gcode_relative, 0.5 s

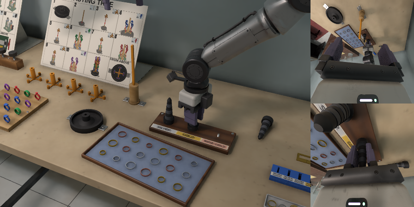R 123 -270 62, 0 -1 -100, 94 -33 1, 23. L 279 13 319, -20 -18 -96, 67 -74 0, 94. Base. Camera -669 -430 670, 77 27 -57, 34 -94 0

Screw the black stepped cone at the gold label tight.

T1 G91 G1 X0.3 Y0.4 Z-0.2 A0.4 B0.1 C-6.4 S0.0
